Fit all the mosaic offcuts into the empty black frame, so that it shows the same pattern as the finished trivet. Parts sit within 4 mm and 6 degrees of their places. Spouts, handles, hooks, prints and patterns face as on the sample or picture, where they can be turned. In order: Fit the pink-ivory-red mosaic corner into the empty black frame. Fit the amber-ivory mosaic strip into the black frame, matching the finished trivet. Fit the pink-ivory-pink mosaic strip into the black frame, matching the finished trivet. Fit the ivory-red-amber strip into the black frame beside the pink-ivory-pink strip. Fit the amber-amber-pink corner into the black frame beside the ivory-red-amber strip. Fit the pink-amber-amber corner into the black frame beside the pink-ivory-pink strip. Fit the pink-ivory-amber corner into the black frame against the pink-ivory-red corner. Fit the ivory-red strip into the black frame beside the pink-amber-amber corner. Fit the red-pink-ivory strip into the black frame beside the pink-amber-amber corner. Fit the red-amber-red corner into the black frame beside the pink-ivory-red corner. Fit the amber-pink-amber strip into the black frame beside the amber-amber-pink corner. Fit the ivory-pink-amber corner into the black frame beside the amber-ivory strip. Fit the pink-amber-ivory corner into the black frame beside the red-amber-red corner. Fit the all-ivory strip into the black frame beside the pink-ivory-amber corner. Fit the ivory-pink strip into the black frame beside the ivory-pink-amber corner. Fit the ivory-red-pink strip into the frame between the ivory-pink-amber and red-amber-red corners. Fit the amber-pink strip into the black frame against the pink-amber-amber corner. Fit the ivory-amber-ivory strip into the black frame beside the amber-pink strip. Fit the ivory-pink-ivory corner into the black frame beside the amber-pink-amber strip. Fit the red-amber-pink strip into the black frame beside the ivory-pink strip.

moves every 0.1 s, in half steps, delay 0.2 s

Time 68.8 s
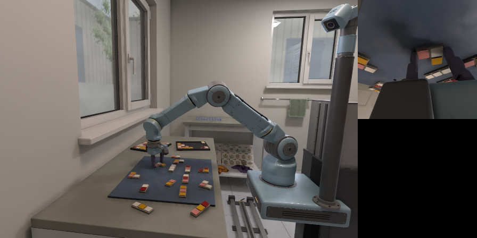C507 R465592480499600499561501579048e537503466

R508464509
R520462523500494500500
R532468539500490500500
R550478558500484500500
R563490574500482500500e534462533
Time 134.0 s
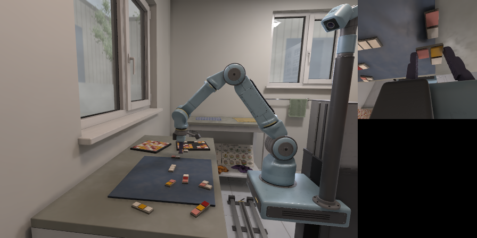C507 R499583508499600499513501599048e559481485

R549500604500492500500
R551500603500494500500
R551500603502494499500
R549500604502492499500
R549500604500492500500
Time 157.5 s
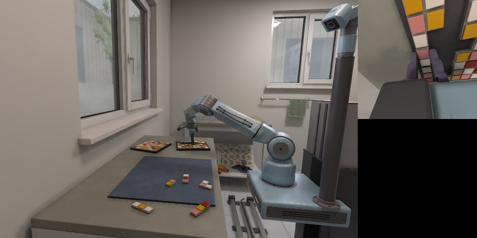C507 R521592601509600501503501400023e538521525

hold
hold
R500500500500500500510
R500500500500500500504
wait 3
R499500503
R499498503502500499500
R501496502
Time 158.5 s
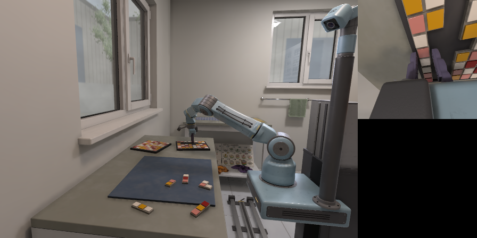C507 R521592601509600501503501400028e538521525

R500492500500500500504
R501480497
R499468491500498500500
R494462473501492502500
R491466453501486502500
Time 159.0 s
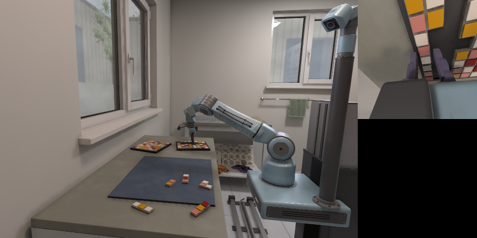C507 R521590601509600502503501400032e538520524

R490476426500480500500
R485490404498476501500
R481498391498472501500
R481498383498468501500
R482500381498468501500
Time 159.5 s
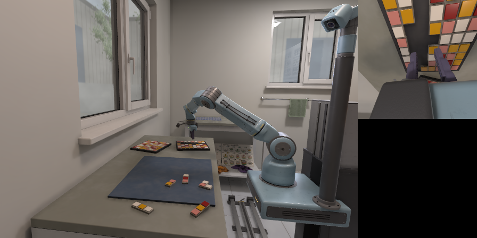C507 R519583586507600503518502402032e539508510

R482500381499468503500
R481500383498468501500
R480498382498468501500
R480500382498468501500
R483500382498470501500e528474426
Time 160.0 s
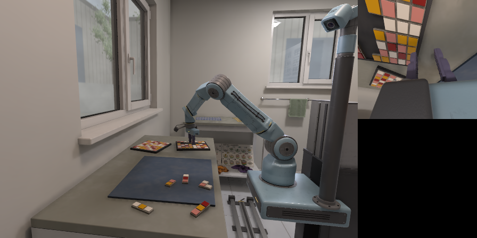C507 R514583554504600504546502411032e543495486

R482500385498470501500e529478431
R481500386498468501500
R481500386498468501500
R481500383496470501500
R482500385497470499500
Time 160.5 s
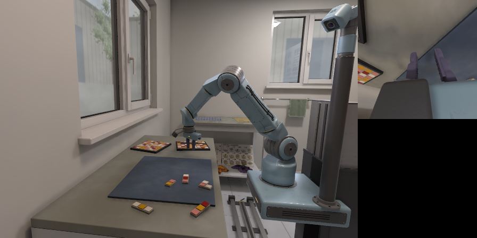C507 R509583522502600504570502429032e552487466

R481500383498468501500
R480500382498468501500
R481500383497468502500
R482500385497470502500
R482500385497470499500
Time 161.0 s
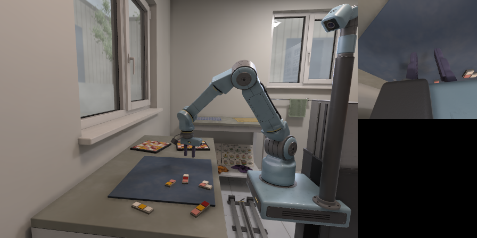C507 R505583489500600503588501453032e561484452

R481500386497470499500
R482502392498470501500
R486502409498474501500
R490506433498482501500
R492516458498488501500
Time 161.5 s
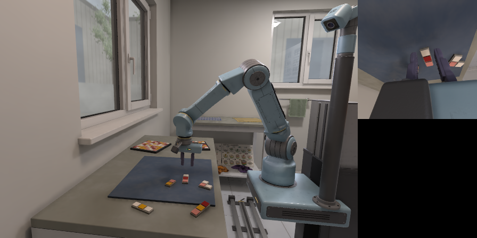C507 R500583458499600500598501480032e566485442

R497526478
R498524494
R499516498499500498500
R500508500
R500502500500500500500
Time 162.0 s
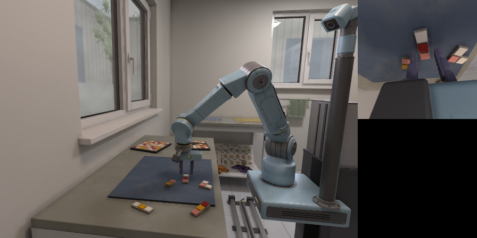C507 R499587447498600500599502489032e564487437

hold
hold
hold
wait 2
R500504500
R500508500500498500500
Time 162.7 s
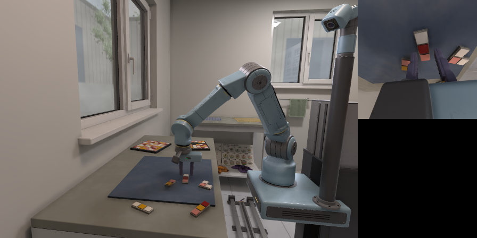C507 R499588447499600499599501490032e564488437

R497512499
R497514499
R499512498
R500510500
R500508500
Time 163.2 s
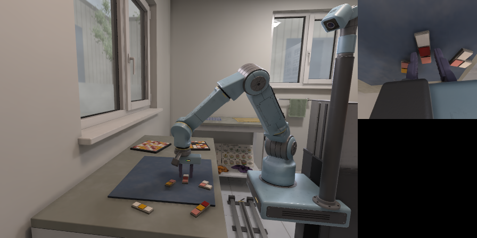C507 R498591447499600499600501490032e562489437

R500506500500500500487
hold
hold
hold
hold
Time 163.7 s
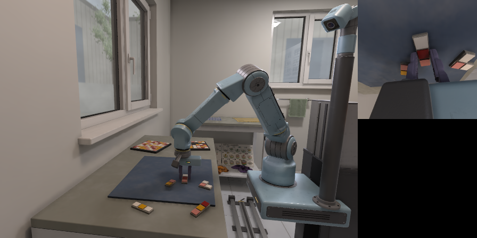C507 R498592447499600499600501490024e562490437

R500496500500500500494
R500490500
R501476504500498500500
R503464512500494500500
R510462529500488500500
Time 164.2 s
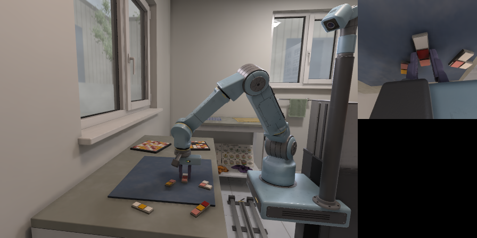C507 R499591447499600499600501490023e562489437

R514468551500482500500
R520480575500474500500e508474545
R526490595500466500500
R530496605499462498500
R532500611501460497500
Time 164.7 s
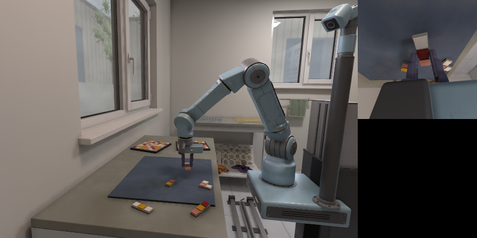C507 R502583460499600499600502508023e566483445

R531500613502460499500
R530500612500460500500
R531500613500460500500
R533500612500460500500
R533498612500460500500
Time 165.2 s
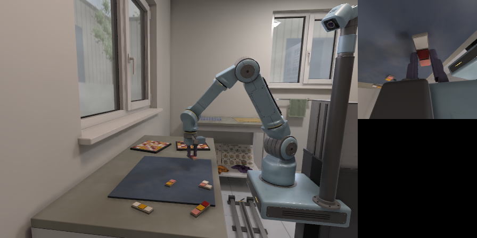C507 R510583491499600499590501544023e566478464

R531498613500458500500
R530500612500458500500
R531500613502460499500
R531500613502460499500
R530500612500458500500
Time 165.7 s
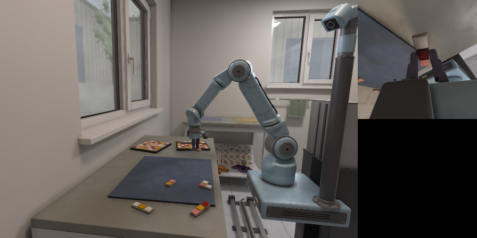C507 R518583522500600499567501575023e566477484

R530500612501460502500
R531500613501460502500
R531500613500460500500e503520567
R530500612500460500500e503524567
R530500607500460500500e506524568
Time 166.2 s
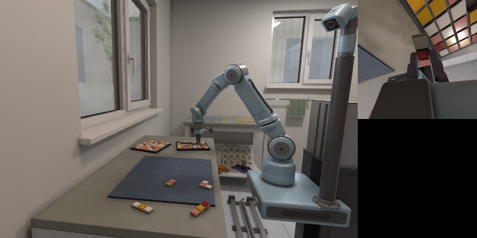C507 R526583553500600500534500594023e567479503

R529500603501462502500
R521504584501470502500
R517508563500478500500
R510518537500486500500
R505528518
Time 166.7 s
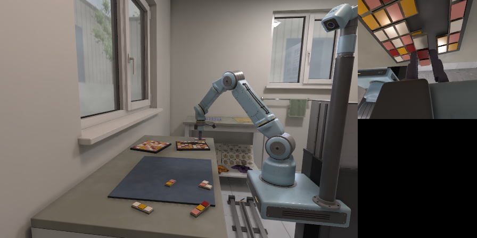C507 R533583580500600500502500600023e568486521

R501522504
R500514500
R500506500
hold
R500500500
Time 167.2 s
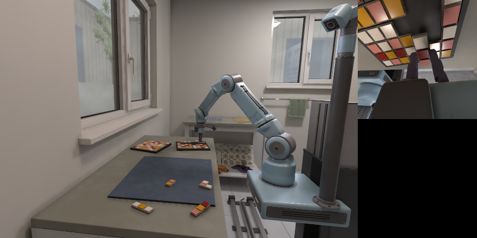C507 R534588583500600500497500600023e568490526

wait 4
R500502500
R500504500
R500506500
R500508500
R500508500
R500508500
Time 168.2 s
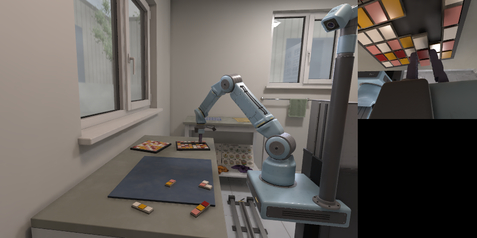C507 R534589583500600500498500600023e567490526

R500508500
R500508500
R501506497
R502502496
R503500498
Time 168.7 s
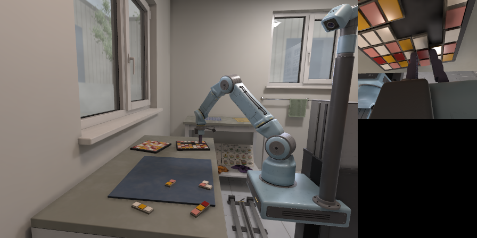C507 R534592583500600500498500600023e567491527

hold
hold
hold
R500500500500500500510
R500500500500500500505
hold
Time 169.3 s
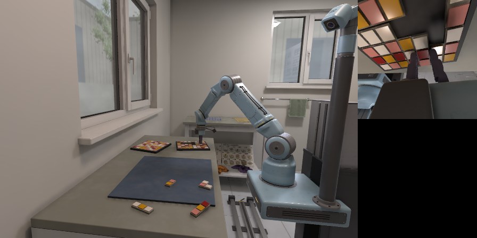C507 R535592583500600500498500600023e567491527

hold
hold
R499498498
R499496498
R500492500
R501484497500498500504
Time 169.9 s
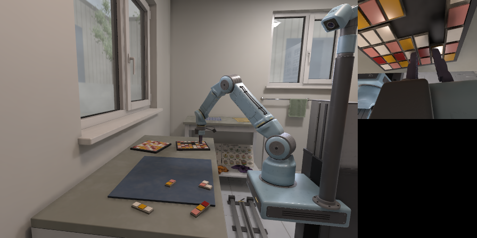C507 R534592583500600500498500600028e567491527

R498470494
R494464480502496499500
R488468460501492497500
R479476435499488498500
R470488414500484500500
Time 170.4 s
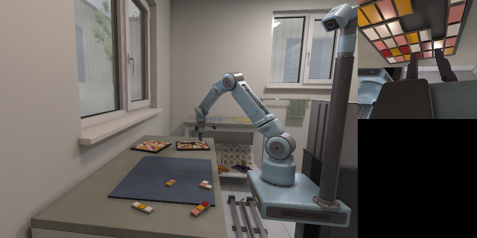C507 R534585580500600500495500600032e569488524

R465496396500480500500
R463500388500478500500
R463500385498478501500
R464500387498478501500
R463500385500478500500
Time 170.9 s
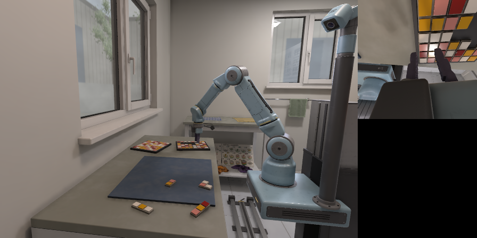C507 R525583554500600500478500598032e570480510

R463500385500478500500
R463500385500478500500
R463500385500478500500
R462500386500478500500
R463500388500478500500e487500451
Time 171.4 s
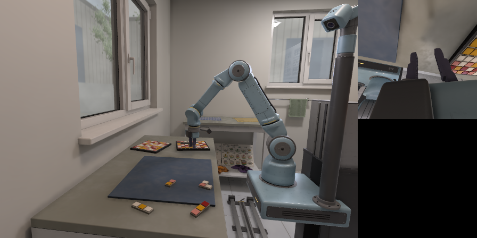C507 R516583522500600500459500591032e570476496

R463500388498478501500e486502449
R463500385498478501500e485504455
R463500388500478500500e484508458
R463500385500478500500e480510455
R463500388500478500500
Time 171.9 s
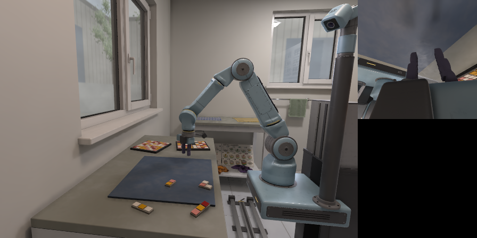C507 R506583491500600500440500580032e567476483

R463500388500478500500
R462500386500478500500
R463500385498480501500
R464500390498480501500
R464500394500480500500
